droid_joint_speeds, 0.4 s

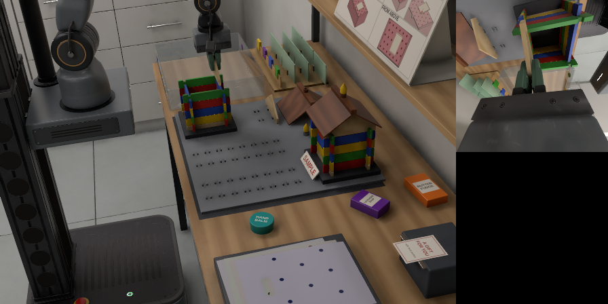R joints 10 11 121 0 47 -101, 425 -63 192, 2 0 -100, -100 -2 -2, 5. Torso joints 471. Base. Camera 224 -1614 890, 12 84 -53, 98 -18 -7

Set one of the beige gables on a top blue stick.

[0.09, -0.45, 0.62, 0.00, -0.17, -0.09, 1.00, 0.000, 0.000, 0.000, 0.000]
